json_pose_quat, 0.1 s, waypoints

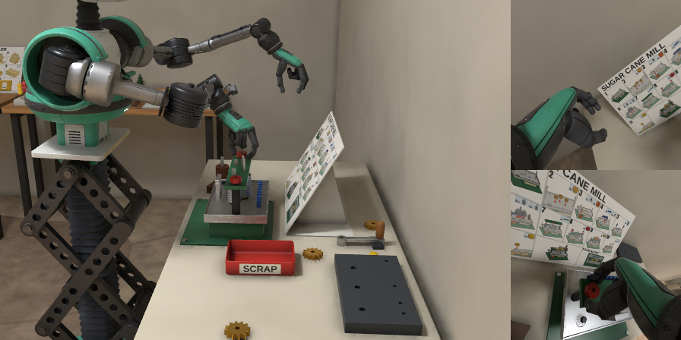R 415 118 183, 0 1 -100, 88 -47 0, 40, tips 15 19 124, 24 74 126, 7 75 125, -10 40 64, -22 39 58. L 561 350 336, 0 0 -100, -100 1 0, 38, tips 16 -20 124, 24 -73 126, 6 -73 125, -10 -40 66, -22 -40 59. Base. Camera 538 -1520 692, -5 94 -33, 100 5 0
{"right": {"position": [0.415, 0.118, 0.183], "rotation": [0.003, -0.858, -0.513, -0.003], "gripper": 0.040, "thumb": [0.015, 0.019, 0.124], "index": [0.024, 0.074, 0.126], "middle": [0.007, 0.075, 0.125], "ring": [-0.010, 0.040, 0.064], "little": [-0.022, 0.039, 0.058]}, "left": {"position": [0.561, 0.350, 0.336], "rotation": [0.002, 0.702, -0.712, 0.000], "gripper": 0.038, "thumb": [0.016, -0.020, 0.124], "index": [0.024, -0.073, 0.126], "middle": [0.006, -0.073, 0.125], "ring": [-0.010, -0.040, 0.066], "little": [-0.022, -0.040, 0.059]}, "base": [0.000, 0.000, 0.000]}

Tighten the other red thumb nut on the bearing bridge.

{"right": {"position": [0.416, 0.120, 0.183], "rotation": [0.003, -0.683, -0.730, -0.001], "index": [0.024, 0.075, 0.125], "middle": [0.007, 0.074, 0.125], "ring": [-0.010, 0.040, 0.066], "little": [-0.021, 0.039, 0.059]}, "left": {"rotation": [0.003, 0.701, -0.713, 0.000], "thumb": [0.015, -0.020, 0.124], "little": [-0.021, -0.040, 0.059]}, "base": [0.000, -0.001, -0.001]}
